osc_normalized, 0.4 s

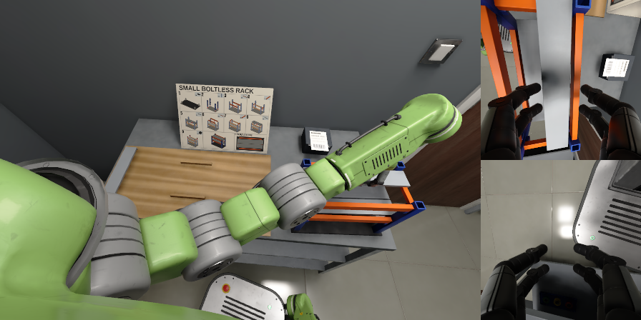R 158 -221 516, -1 -20 -98, -31 93 -19, 40, tips 18 -28 147, 18 28 147, -18 28 147, -18 -28 147. L 542 -203 1094, 16 6 -99, 95 26 17, 61, tips 18 38 146, 18 -39 147, -18 -38 147, -18 38 147. Base. Head 20 55. Camera 100 22 1626, 54 20 -82, 34 -94 0

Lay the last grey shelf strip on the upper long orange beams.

[0.000, 0.000, 0.000, 0.000, 0.000, 0.000, 0.37, 0.000, 0.000, 0.000, 0.000, 0.000, 0.000, 0.000, 0.000, 0.000, 0.000, 0.000, 0.000, 0.250, 0.406, 0.008, -0.008, 0.014, 0.171, 0.03, 0.000, 0.000, 0.000, 0.000, 0.000, -0.006, 0.000, 0.000, 0.000, 0.000, 0.000, 0.000, 0.000, 0.000, 0.000, 0.000, 0.000]
